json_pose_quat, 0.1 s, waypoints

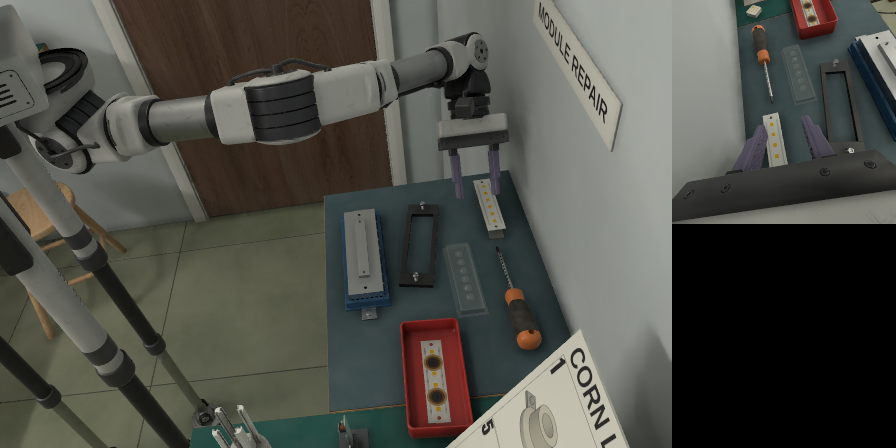R 794 -271 74, -28 -58 -76, -91 42 2, 48. Camera 358 -880 759, 20 69 -70, 89 -43 -16
{"arm": {"position": [0.794, -0.271, 0.074], "rotation": [0.293, 0.509, -0.790, 0.179], "gripper": 0.048}}

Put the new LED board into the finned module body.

{"arm": {"position": [0.827, -0.234, 0.074], "rotation": [0.294, 0.493, -0.800, 0.174]}}
